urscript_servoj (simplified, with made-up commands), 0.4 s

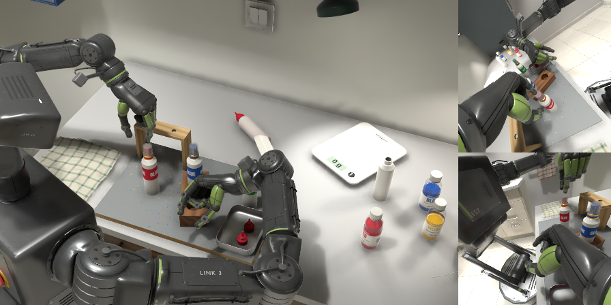R joints 73 41 -74 88 139 -94 -26, 342 -118 120, -78 0 -63, -4 100 5, 23, tips 16 20 124, 15 74 126, 6 43 74, -10 40 66, -21 39 59. L joints 93 55 -74 114 114 -68 -9, 391 114 192, -12 -9 -99, -33 94 -5, 21, tips 15 -22 124, 15 -72 126, 6 -43 74, -10 -40 66, -21 -39 59. Torso joints 270. Base. Camera -291 -846 1187, 53 51 -67, 69 -72 0
right: servoj([1.2759, 0.7151, -1.2883, 1.5314, 2.4217, -1.6429, -0.4481])
right: rq_move(193)
right: set_thumb([0.016, 0.020, 0.124])
right: set_index([0.015, 0.074, 0.126])
right: set_middle([0.006, 0.043, 0.074])
right: set_ring([-0.010, 0.040, 0.066])
right: set_little([-0.021, 0.039, 0.059])
left: servoj([1.6179, 0.9630, -1.2846, 1.9864, 1.9818, -1.1906, -0.1522])
left: rq_move(200)
left: set_thumb([0.015, -0.022, 0.124])
left: set_index([0.015, -0.072, 0.126])
left: set_middle([0.006, -0.043, 0.074])
left: set_ring([-0.010, -0.040, 0.066])
left: set_little([-0.021, -0.039, 0.059])
set_torso([0.270])
set_base([0.000, 0.000, 0.0000])

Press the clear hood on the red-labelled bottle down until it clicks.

right: servoj([1.2759, 0.7140, -1.2886, 1.5295, 2.4214, -1.6434, -0.4484])
right: set_middle([0.006, 0.044, 0.074])
right: set_ring([-0.010, 0.040, 0.065])
left: servoj([1.5784, 0.9773, -1.2949, 2.0087, 1.9499, -1.1552, -0.1699])
left: rq_move(201)
left: set_thumb([0.016, -0.021, 0.124])
left: set_index([0.015, -0.071, 0.126])
left: set_middle([0.007, -0.044, 0.074])
left: set_little([-0.021, -0.039, 0.058])
